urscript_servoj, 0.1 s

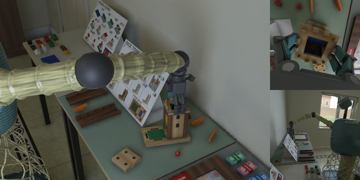R joints 120 41 42 85 -64 -67 -137, 845 -354 184, 0 0 -100, -23 -97 0, 98. Torso joints 610. Base. Camera 216 -1400 1140, 31 75 -58, 92 -39 -2
servoj([2.0944, 0.7165, 0.7355, 1.4910, -1.1131, -1.1674, -2.3965])
rq_move(32)
set_torso([0.610])
set_base([0.000, 0.000, 0.0000])

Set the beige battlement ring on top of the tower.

rq_move(6)
set_base([0.000, 0.000, 0.0003])
